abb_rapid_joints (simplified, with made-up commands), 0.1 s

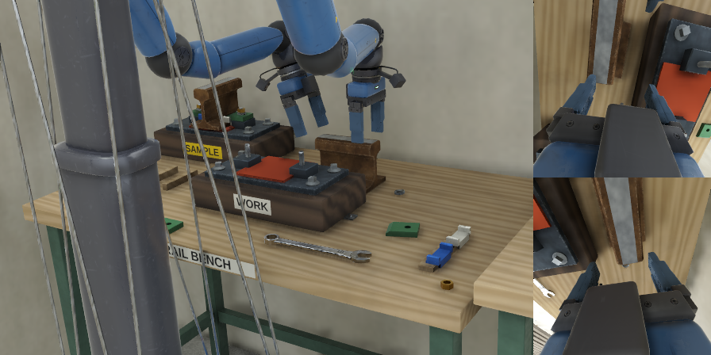R joints -13 27 64 1 -92 -76, 583 -93 139, -1 1 -100, 100 0 -1, 86. L joints -12 21 73 19 -91 -77, 554 42 147, -1 -33 -95, -100 0 1, 86. Torso joints 812. Base. Camera -892 -899 631, 75 57 -33, 58 -81 -8
T_ROB_R: MoveAbsJ [-13.4,27.4,64.1,0.7,-91.8,-76.4], v10, fine, tool0;
T_ROB_R: g_MoveTo 86.0;
T_ROB_L: MoveAbsJ [-12.0,21.4,73.0,18.7,-90.7,-77.2], v10, fine, tool0;
T_ROB_L: g_MoveTo 86.0;
Set_torso [811.7];
Set_base [0.0,0.0,0.0];

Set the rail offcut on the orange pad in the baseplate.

T_ROB_R: MoveAbsJ [-13.8,29.5,59.5,0.5,-88.7,-75.8], v200, fine, tool0;
T_ROB_L: MoveAbsJ [-11.3,27.9,60.3,21.9,-84.2,-80.8], v600, fine, tool0;
Set_base [-0.2,0.1,0.0];
